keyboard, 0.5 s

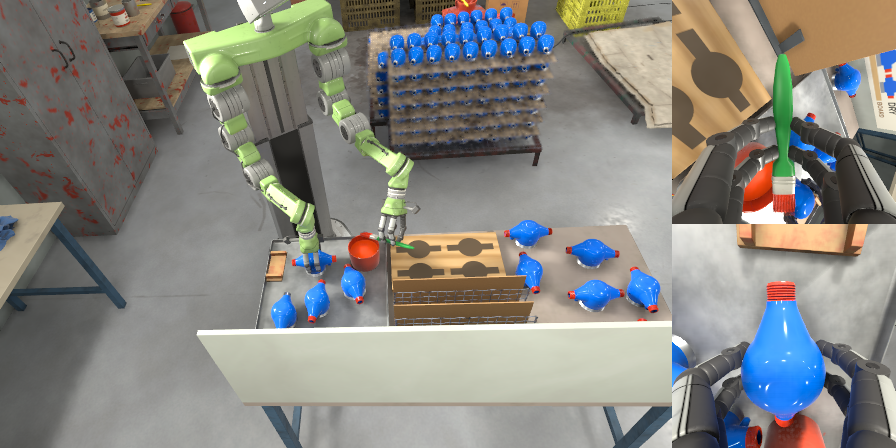R -247 1343 1081, 0 100 -1, -2 1 100, 69, tips 18 -43 146, 18 42 146, -18 42 146, -18 -43 146. L 40 1214 1038, -19 81 -56, -53 -56 -63, 12, tips 18 12 146, 18 -16 146, -18 -11 145, -18 11 145. Base. Camera 1396, -9 73 68, 99 12 0

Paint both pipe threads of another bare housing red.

R> r15 s1 z6 thumb 1 -30 6 index -4 46 14 middle -4 45 14 ring -4 -44 14 L> x12
